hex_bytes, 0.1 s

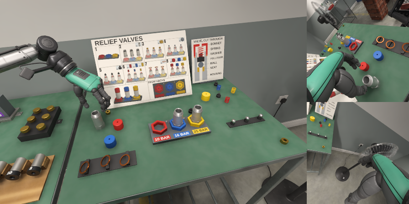R 554 75 7, -1 100 0, 29 0 96, 96, tips 15 -12 123, 21 106 124, 4 106 125, -13 107 122, -28 104 102. L -223 326 400, 1 100 1, -98 1 22, 54, tips 15 -12 125, 23 -81 126, 7 -81 126, -10 -40 66, -22 -39 60. Base. Head 18 30. Camera 432, -3 62 78, 100 5 0

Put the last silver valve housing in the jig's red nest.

8008008008008008000008008008008008008008008008008008008008008008008008168098007FC82E6F3800800800800800800800800800800800800800800800800800800800800
